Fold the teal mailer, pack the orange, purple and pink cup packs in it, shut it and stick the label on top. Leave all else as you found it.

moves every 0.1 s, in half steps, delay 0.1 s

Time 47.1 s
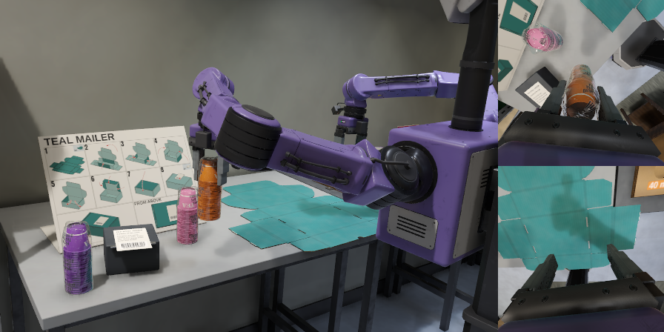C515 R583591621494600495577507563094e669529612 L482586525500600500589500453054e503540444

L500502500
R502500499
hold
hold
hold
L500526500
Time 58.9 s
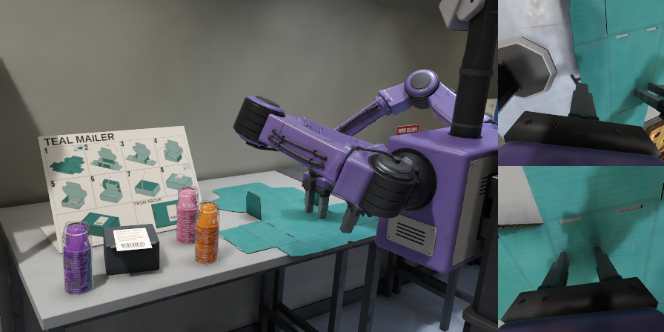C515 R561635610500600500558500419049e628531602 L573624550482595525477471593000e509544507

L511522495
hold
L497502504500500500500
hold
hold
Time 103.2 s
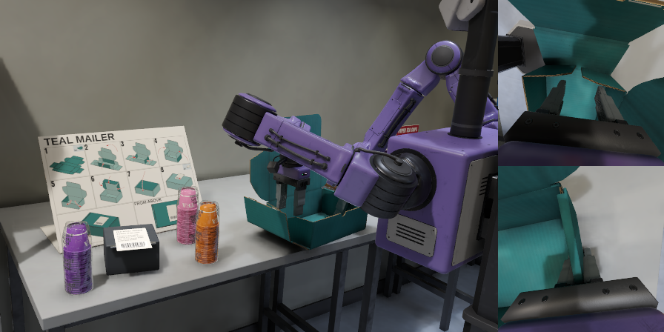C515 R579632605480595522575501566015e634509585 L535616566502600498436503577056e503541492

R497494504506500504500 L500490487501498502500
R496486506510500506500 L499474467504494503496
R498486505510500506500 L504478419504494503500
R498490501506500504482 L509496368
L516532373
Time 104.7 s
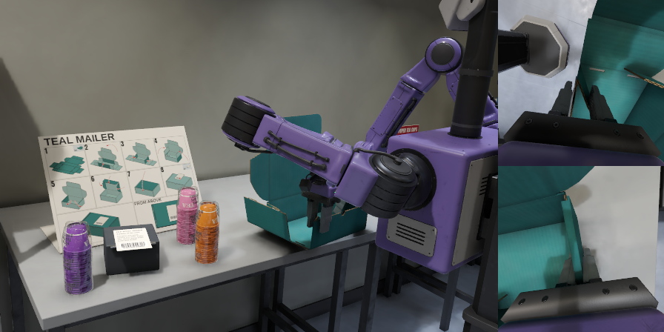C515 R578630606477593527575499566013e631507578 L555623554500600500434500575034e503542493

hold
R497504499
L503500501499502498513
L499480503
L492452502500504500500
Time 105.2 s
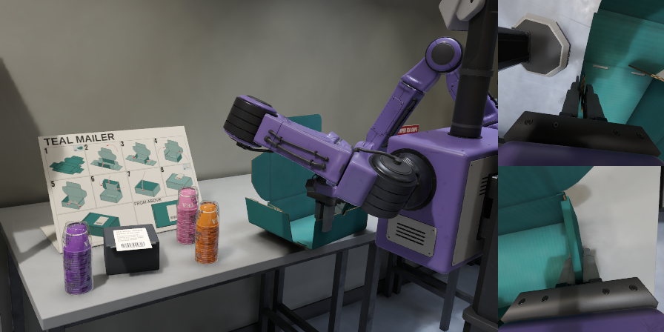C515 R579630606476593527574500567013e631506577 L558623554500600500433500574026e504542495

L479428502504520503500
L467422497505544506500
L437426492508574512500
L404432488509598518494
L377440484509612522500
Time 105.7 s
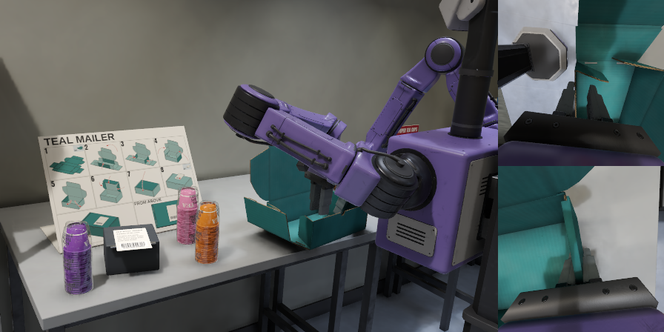C515 R578630606476593527575500566013e631506577 L552609553497600503453496588026e504535486

L364450480507618528488
L359464471505618531500
L357482463502616535500
L372508460499604534500
L393536462498586530500
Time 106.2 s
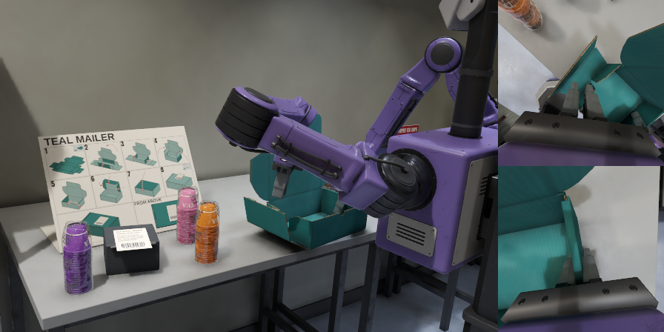C515 R578630606476593527575500566013e630506576 L522599548486598517541490591014e502535460

L432562476496556522500
L469580491497526513503
L506566512503508501500
L532534531509500491500
L549508543515500486500
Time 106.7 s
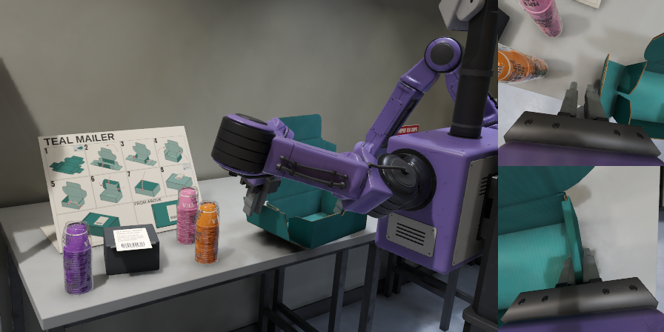C515 R578630606476593528575500566013e630506576 L509611543481595523575499566017e501544450

L552498545516500483514
L551496543517500480500
L546494542519500477524
L541494537522500473500
L534492532526500471500
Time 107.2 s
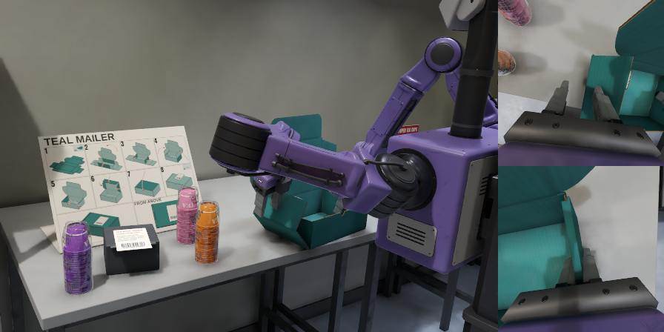C515 R578630606476593528575500566013e630506576 L520611553493593535573481565055e499545454

L524494521519500477500
L512496510512500487500
hold
L501500502
hold
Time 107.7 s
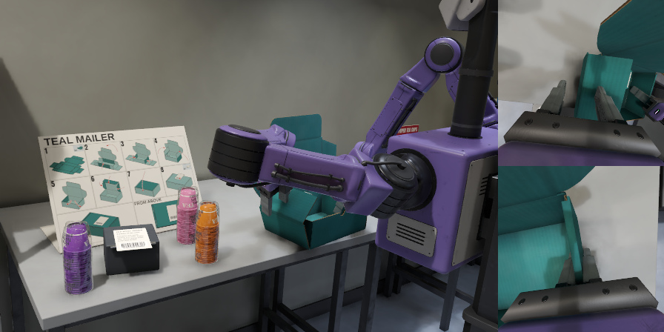C515 R578630606476593528575499566013e630506576 L524610557506588546569463562055e499549451

hold
hold
hold
L499502503
hold
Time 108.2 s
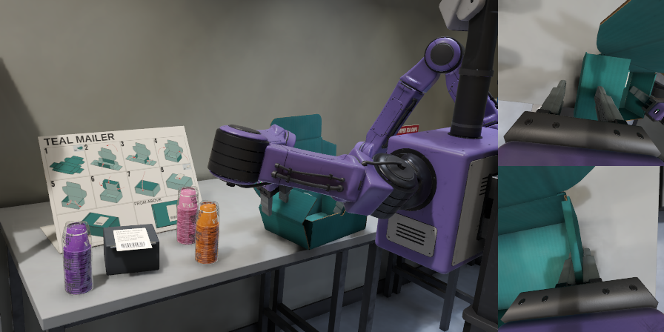C515 R578630606476593528575499566013e630506576 L525610557506588547569463562055e499549451

hold
L498502501
hold
hold
hold
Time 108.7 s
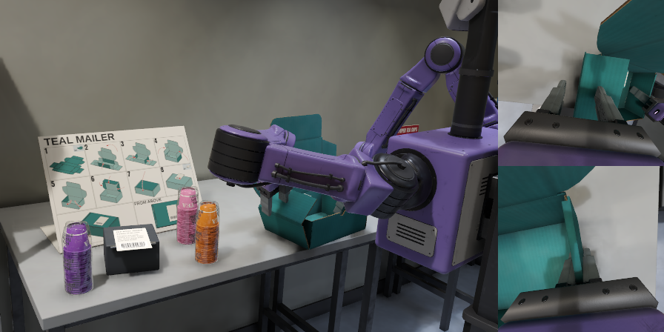C515 R578630606476593528575499566013e630506576 L524610557506588547569463562055e499549452

L506510508508500489525
L514520515517500480519
L521526523521500476500
L527524527519500479491
L532520531512500487500
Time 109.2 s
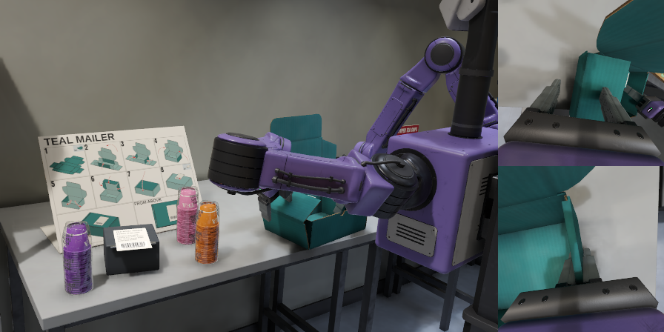C515 R578630606476593528575499566013e630506575 L527613559515583553565451558074e498552450

L538516535504500495497
L541512535496500505500
L540510534492500511500
L528512524486500516500
L515514512481500521500
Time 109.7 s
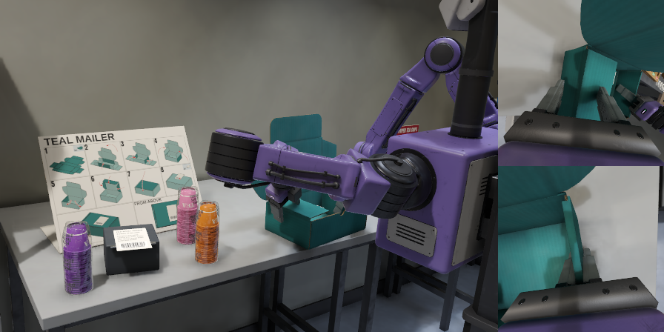C515 R578630606476593528575499566013e630506575 L534616567517581556564448557062e497551460

L505518504479500524500
L501520502479500524497
L498524501480500526500
L497526499477500525496
L494528496477500525500
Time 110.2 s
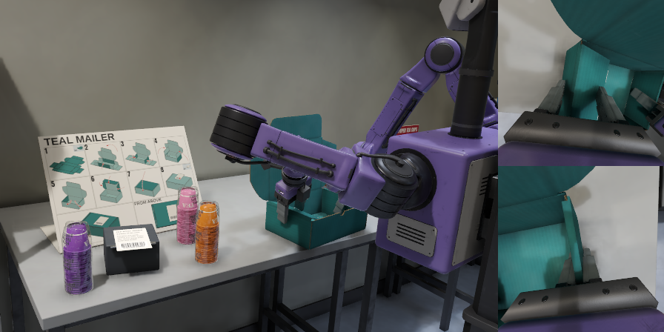C515 R578630606476593528575499566013e630506575 L536620568502590543571469563059e499543475

L493530495479500524489
L488534490479500524500
L486536489482500523490
L487534491489500517500
L492532493495500512493
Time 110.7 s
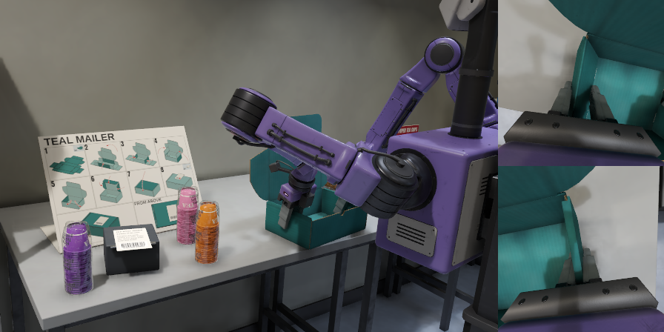C515 R578630606476593528575499566013e630506575 L535627567484595527575494566035e503537488

L495528494500500509500
L495528496501500506490
L493520495500500504493
L494516496498500501490
L494510496498500501490
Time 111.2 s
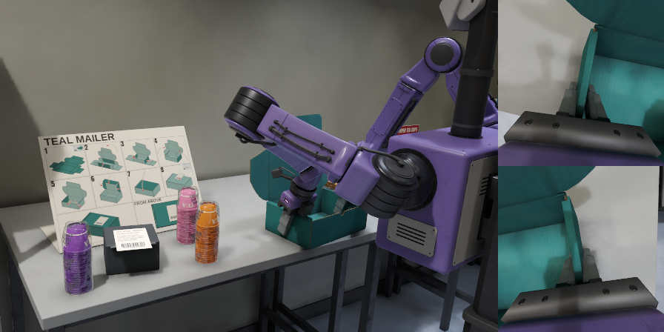C515 R578630606476593528575499566013e630506575 L533631565478594526575499566021e504537491

L494504496500500500478
hold
hold
hold
hold
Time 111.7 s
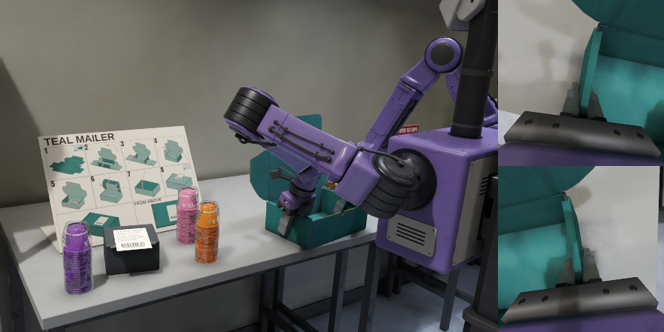C515 R578630606476593528575500566013e630506575 L533631565478594525575500566013e504538491

hold
L496506502503500501508
L496510505
L494516505503500501508
L494520505
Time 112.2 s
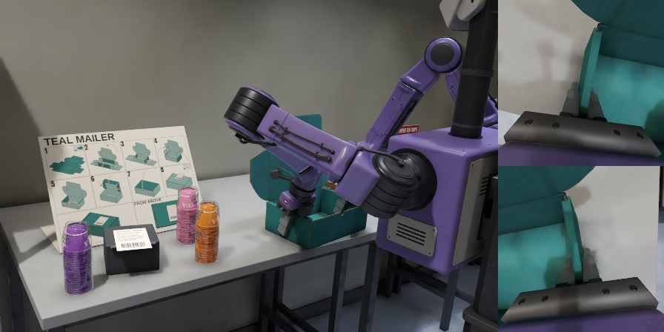C515 R578630606476593528575500566013e630506575 L533631565478594525575500566013e504538491

L492524506
L492526506
hold
L491526509
R497504504 L491526509
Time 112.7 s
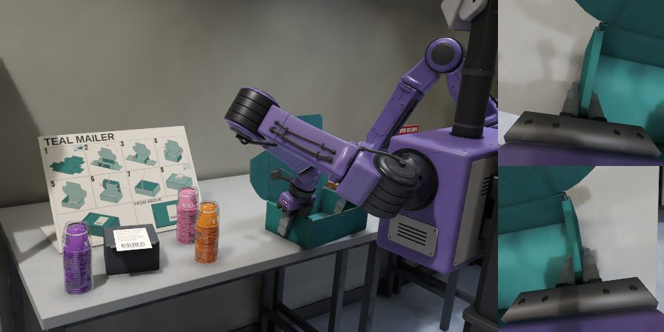C515 R579630605476593528575500566013e630506576 L533632565479595525575500566014e504538491

R497504504 L491526509
L491526509
hold
L491524509504500503510
L490518507504500503504
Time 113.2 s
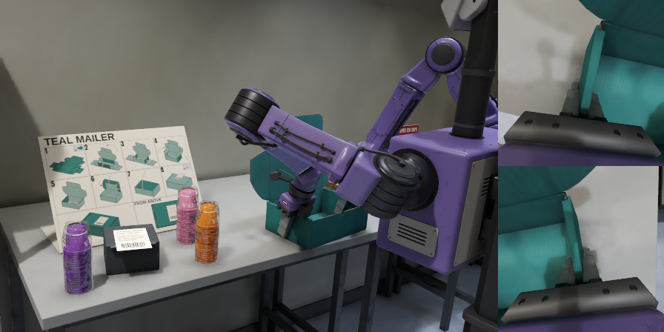C515 R579630605476593528576500566013e630506576 L533633565479595524575500566014e504538492

L492516506504500503497
L492512506
hold
L490518507505500504497
L490520507
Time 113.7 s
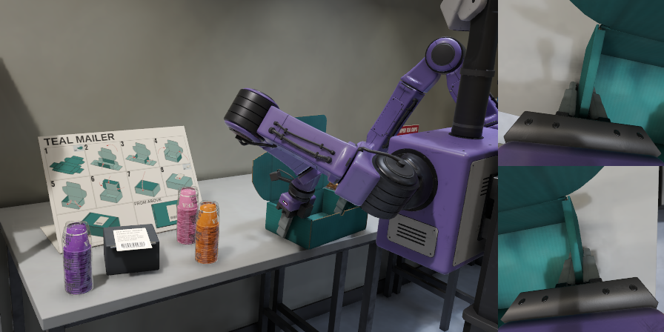C515 R579630605476593528575500566013e630506576 L533633565479595524575500566021e504539492

L490522507
hold
hold
hold
hold
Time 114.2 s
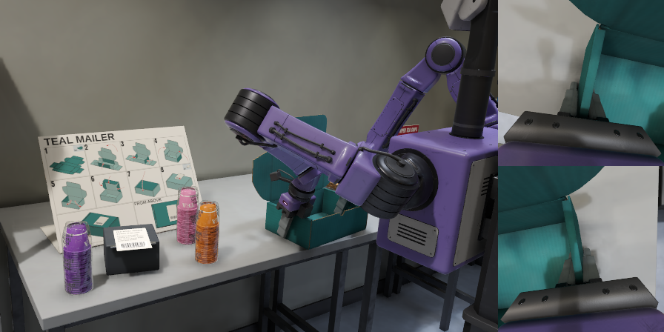C515 R579630605476593528576500566013e630506576 L533633565479595524575500566018e504539492

R500502500497500499500 L492502506505502504500
R504502500496500497500 L496488506
L498486505
R503502501 L496490506505502504482
R485502514 L482494518
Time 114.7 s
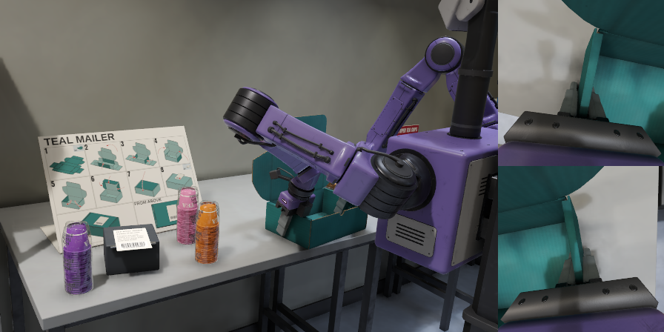C515 R579630606477593527575500566013e631506577 L532631565479595525576500565018e504538491

R465502533 L461496538
R449502546 L447498550
R447504550496502497500 L442500554
R447502550 L442498554
R449502549 L444498553503500501500
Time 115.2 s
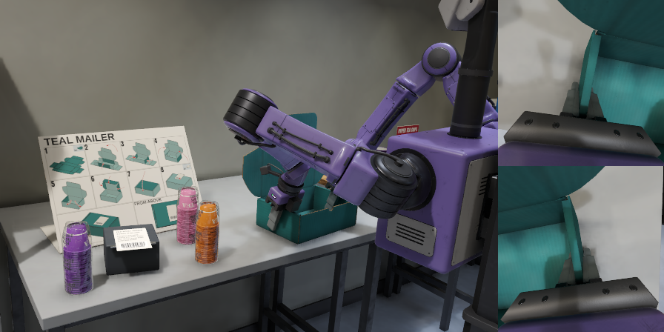C515 R571630613477594527576500565013e632511586 L524631573478594525576500565013e504539493

R447502550 L442498554
R449502546500500500519 L445498551504502503519
R465502532500500500500 L462500535
hold
hold
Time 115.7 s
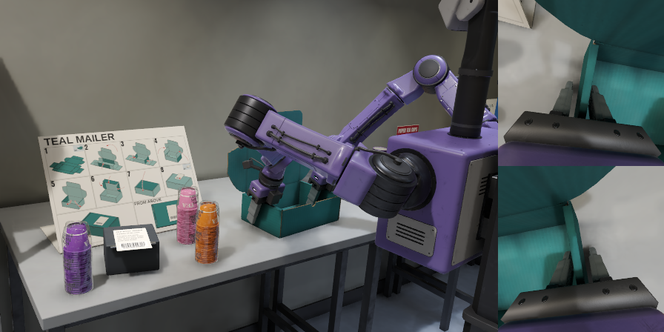C515 R560631623478594526577500564032e631520595 L512631584478594526577501563032e504542497

R501494497 L502492499
R503470496499500498500 L503470496500498500500
R504440494 L504440494499498498500
R511404490496500497500 L509406487496500497500
R519384484 L514384479
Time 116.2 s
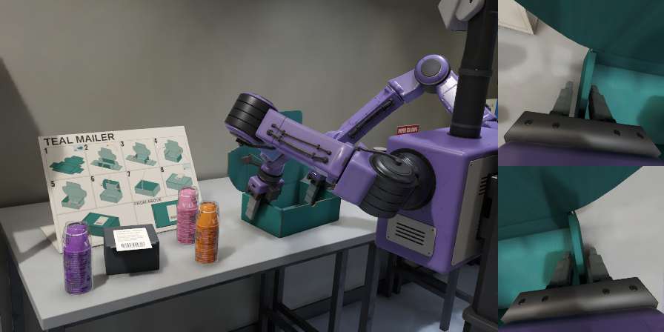C515 R559626623479594526577500564032e633519595 L512626584478594526577500564032e505540495

R522388482496500497500 L515386477496500497500
R519408484496500497500 L513406478
R511446490 L506444486
R503476496 L502478495497500499500
hold
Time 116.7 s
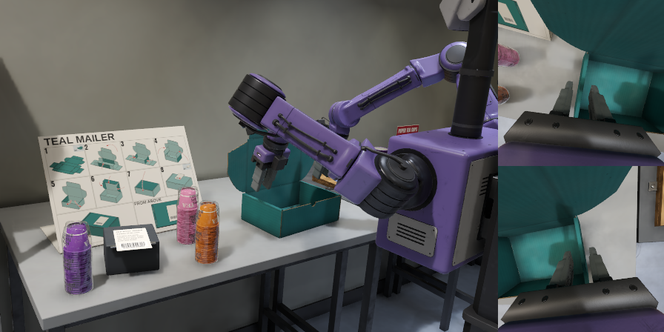C515 R563604620479595524577500564032e646510593 L515604580479595525577500564032e506531487

hold
hold
R502500499
hold
hold
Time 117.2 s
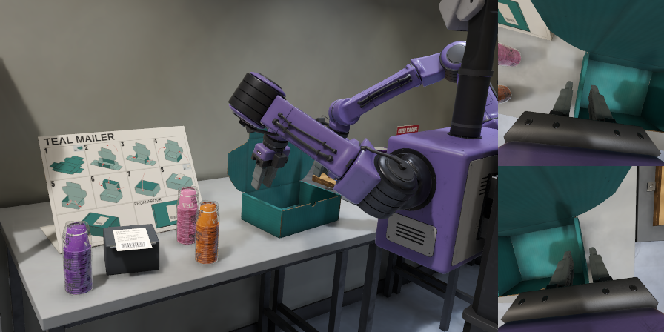C515 R563603620480595524577500564032e646510593 L515603580480595524577500564032e506530488

R503500501 L500498500
hold
hold
hold
hold
R518464504500536500508 L495464489500516500514
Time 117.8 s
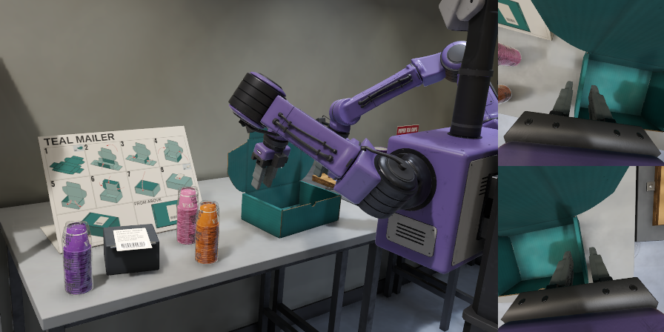C515 R564603620480595524577500564032e647510593 L515603580480595524577500564032e507530488

R538430512500572500516 L487430475500530500528
R557406520502598499500 L474420448500540500500
R568406528499602498508 L462438421500542500540
R569414539490600498500 L448462403500542500540
R559422550480594501500 L441476393500542500528
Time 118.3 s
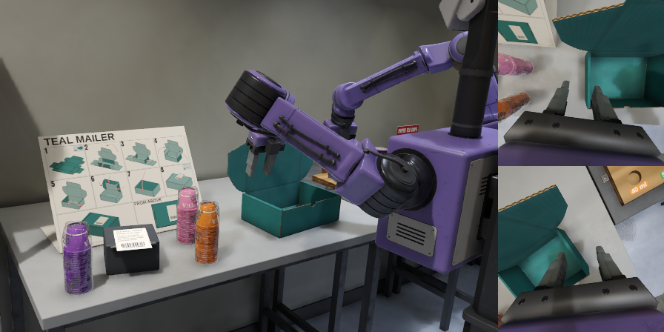C515 R573590623494595530598500519056e647502581 L511591572485595528589500546059e505529474

R533434560462584506500 L438482388503542501500
R502446566449576515500 L438484383507538501507
R466464574442570523500 L436484380520530503500
R438478577444566531500 L435484378532522506500
R419496566448566538500 L439486381543518505500
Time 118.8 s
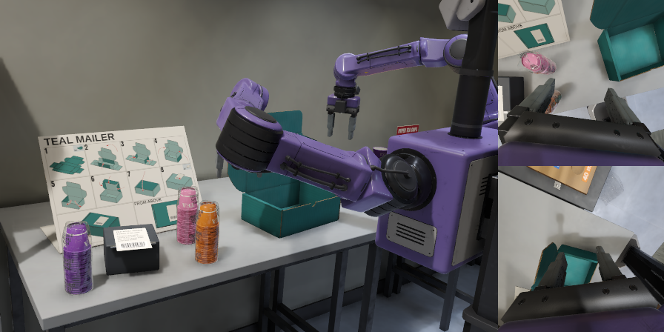C515 R578575636500600502589501455056e645507587 L497586546494593537599500517094e503543442

R415508548453562540500 L440488382545516504500e571702392
R439510526468544530500 L444496390547516503500e588678421
R471506513484522517500 L446510399547514503500e597646444
L458540423546514501500e599632465
L473570447547514499500
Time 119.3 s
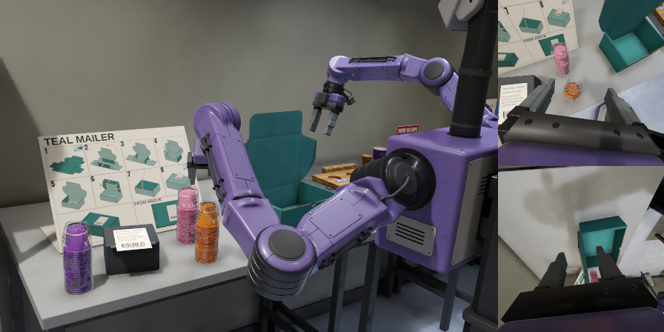C515 R563576646473593476565499424056e638522600 L485584521498573568600500503094e520585418

L485604472546516497500
L493616490546514497500e588576496
L499586498530510498500e557538493
hold
hold
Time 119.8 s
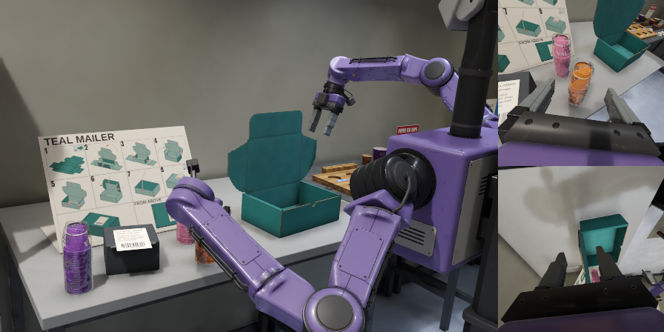C515 R563575646472593476564500424056e638522601 L481604514507545589600500492094e540606416

hold
hold
L501520529
L504540556e478490505
L505554576e469488509
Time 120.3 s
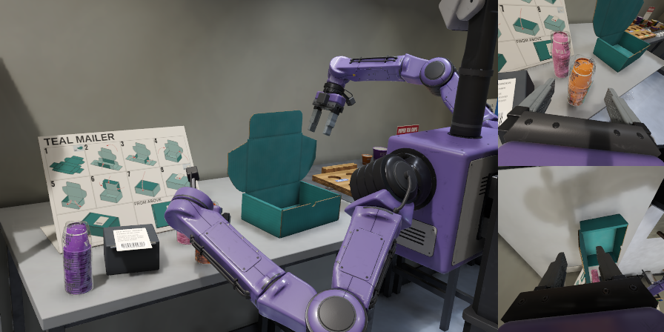C515 R563575646471593476564500424056e638521601 L481606516507544589600500491094e540606416

L506552573500500500497
L505540558
L504526538500498500497
L503512519
L501504506500500500497
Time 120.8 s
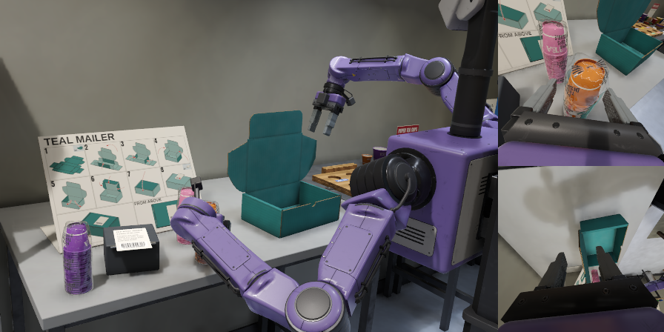C515 R563575646471593476564500424056e638521601 L482616530507544589600500492088e534605419

hold
L500500500500500500497
hold
L500500500500500500497
hold
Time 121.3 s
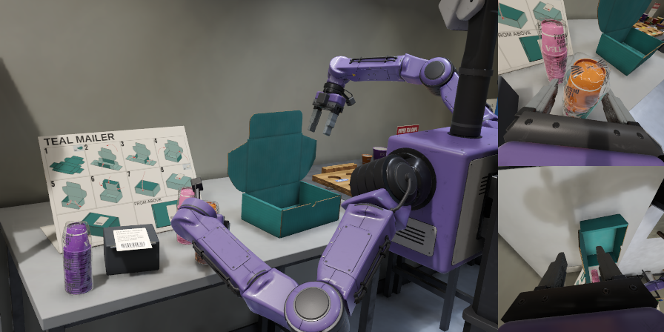C515 R563575646471593476564500424056e638521601 L482616530508544589600500491079e533605419

L500500500500500500497
hold
L500500500500500500497
hold
L500498500500500500497
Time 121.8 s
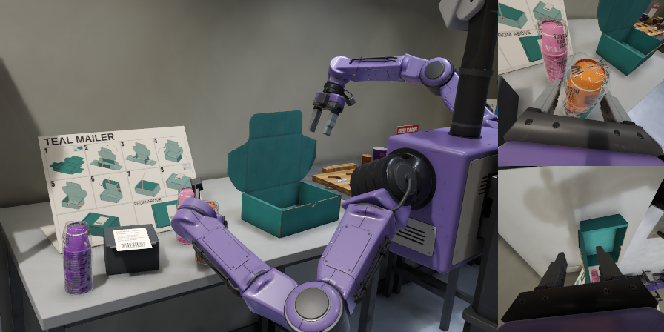C515 R563575646471593476564500424056e638521601 L482616530508544589600500491073e533605419

hold
L500498500500500500497
L502500499
L502500499500500500497
hold
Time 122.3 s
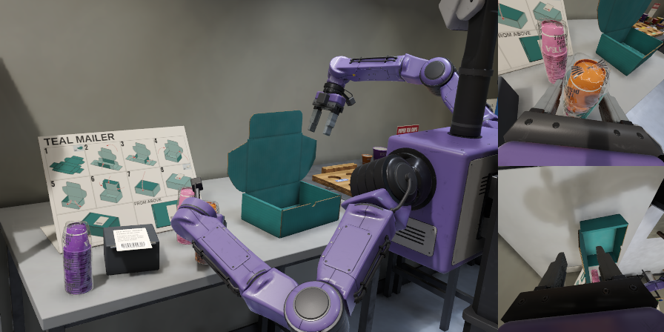C515 R563575646471593476564500424056e638521601 L482616530508544589600500491064e533605419

L500500500500500500497
hold
L500500500500500500497
hold
L500500500500500500497
